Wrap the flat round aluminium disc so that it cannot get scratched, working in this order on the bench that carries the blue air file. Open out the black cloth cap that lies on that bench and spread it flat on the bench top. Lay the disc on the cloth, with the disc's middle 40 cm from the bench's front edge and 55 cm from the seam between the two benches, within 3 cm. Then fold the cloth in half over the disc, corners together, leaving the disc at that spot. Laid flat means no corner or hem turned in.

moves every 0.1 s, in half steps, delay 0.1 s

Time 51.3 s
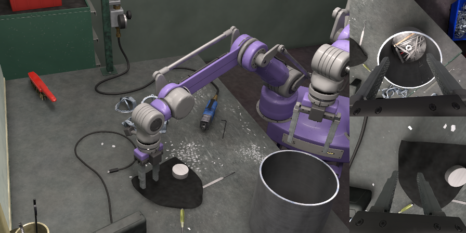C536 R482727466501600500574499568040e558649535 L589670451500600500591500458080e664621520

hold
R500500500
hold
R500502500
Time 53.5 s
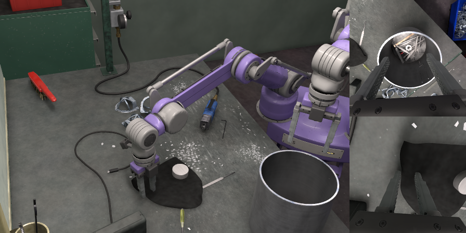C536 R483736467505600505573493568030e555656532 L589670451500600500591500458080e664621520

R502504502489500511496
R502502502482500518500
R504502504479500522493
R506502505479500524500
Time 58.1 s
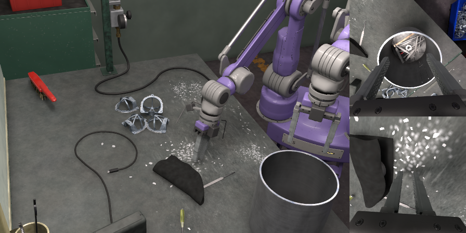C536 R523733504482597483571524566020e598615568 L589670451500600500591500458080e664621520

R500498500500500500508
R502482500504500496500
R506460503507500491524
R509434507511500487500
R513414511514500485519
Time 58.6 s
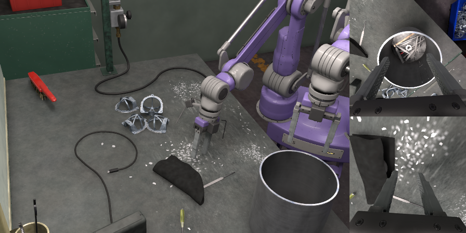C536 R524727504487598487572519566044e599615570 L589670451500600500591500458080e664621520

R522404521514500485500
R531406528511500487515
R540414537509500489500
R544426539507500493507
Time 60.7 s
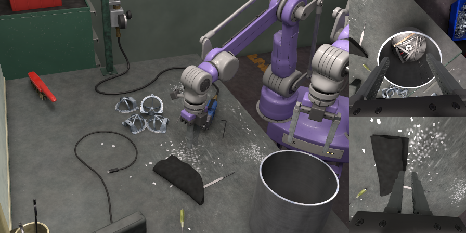C536 R513715494501600500573499568007e585621557 L589670451500600500591500458080e664621520

R466548466
R482548482
R492546495
R500540502
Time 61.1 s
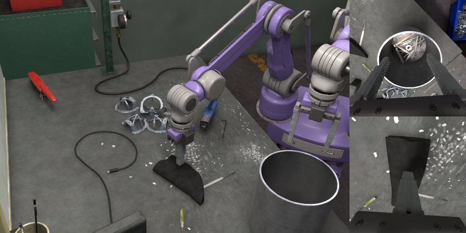C536 R507726487501600500573499568000e578626551 L589670451500600500591500458080e664621520

R505528507
R513512510
R517504514
R516504516
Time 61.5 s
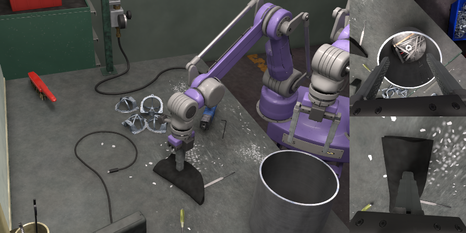C536 R508730489500600500573500568000e578626551 L589670451500600500591500458080e664621520

R513490511500500500500
R507470507
R502458502
R500456500
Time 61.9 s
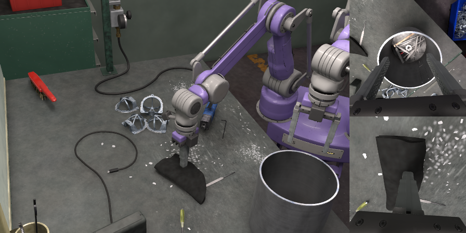C536 R511727491500600500573500568000e581623554 L589670451500600500591500458080e664621520

R500466500
R500484500
hold
hold
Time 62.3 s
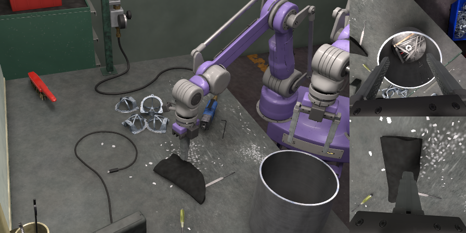C536 R511720491500600500573500568000e583622555 L589670451500600500591500458080e664621520

R509482507500500500519
R520462516500500500540
R533444528500500500540
R546432541500500500540
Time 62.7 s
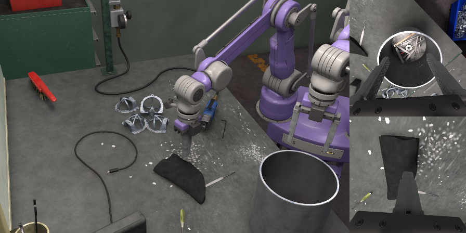C536 R513717492500600500573500568000e586620558 L589670451500600500591500458080e664621520

R559434553500500500540
R568444562500500500540
R569454564500500500540
R566460560500500500538
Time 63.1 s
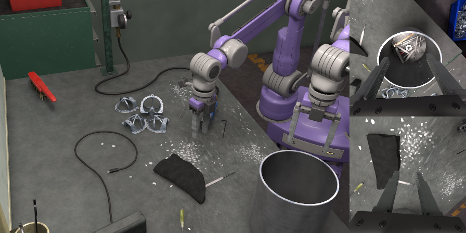C536 R525703503500600500574500568042e600615570 L589670451500600500591500458080e664621520

R551468548
R535478532
R516490516
hold
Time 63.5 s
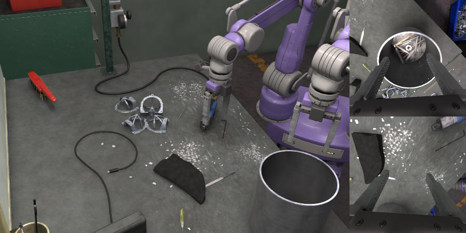C536 R536695514500600499574501568080e614613582 L589670451500600500591500458080e664621520

hold
hold
hold
hold
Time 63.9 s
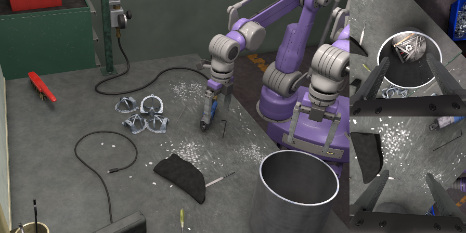C536 R537695514500600500574500568080e613613582 L589670451500600500591500458080e664621520

hold
hold
hold
hold
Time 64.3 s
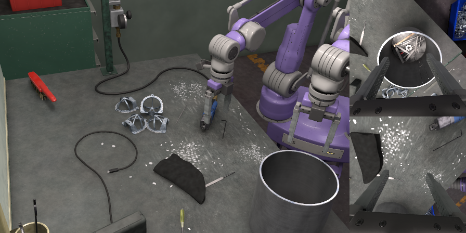C536 R536695514500600500574500568080e613613582 L589670451500600500591500458080e664621520

hold
hold
hold
hold
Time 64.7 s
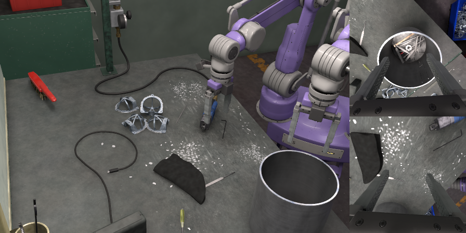C536 R536695514500600500574500568080e613613582 L589670451500600500591500458080e664621520

done
